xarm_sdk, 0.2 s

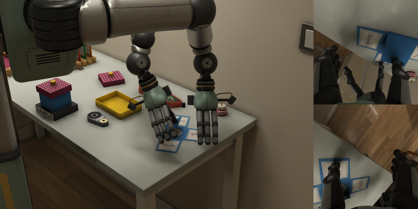R 506 -107 47, -14 -36 -92, -34 -86 39, 126, tips 0 -76 145, 23 74 147, 0 74 147, -23 74 147. L 408 -48 68, 31 -37 -88, 51 84 -17, 126, tips 0 75 145, 23 -74 146, 0 -74 146, -23 -74 147. Base. Camera -46 -1150 807, 30 82 -48, 93 -36 -2
right.set_servo_cartesian([506.0, -107.3, 46.9, 157.1, 0.0, -21.8])
right.set_gripper_position(850)
right.move_thumb(0.0, -76.0, 145.2)
right.move_index(23.0, 73.8, 146.7)
right.move_middle(0.0, 73.8, 146.7)
right.move_ring(-23.0, 74.3, 147.0)
left.set_servo_cartesian([408.2, -48.5, 68.3, -169.0, 26.6, 153.9])
left.set_gripper_position(850)
left.move_thumb(0.0, 75.1, 145.2)
left.move_index(23.0, -74.0, 146.4)
left.move_middle(0.0, -74.2, 146.3)
left.move_ring(-23.0, -73.7, 146.7)
base.move(0.0, 0.0, 0.0)

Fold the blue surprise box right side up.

right.set_servo_cartesian([505.9, -107.5, 45.3, 156.6, -0.1, -21.8])
right.move_thumb(0.0, -76.3, 145.1)
right.move_index(23.0, 73.6, 146.8)
right.move_middle(0.0, 73.6, 146.8)
right.move_ring(-23.0, 74.2, 147.0)
left.set_servo_cartesian([390.4, -34.4, 90.2, -168.2, 23.7, 147.9])
left.set_gripper_position(849)
left.move_thumb(0.0, 75.3, 145.2)
left.move_index(23.0, -74.4, 146.2)
left.move_middle(0.0, -73.9, 146.4)
left.move_ring(-23.0, -74.1, 146.5)
base.move(0.1, -0.2, 0.0)
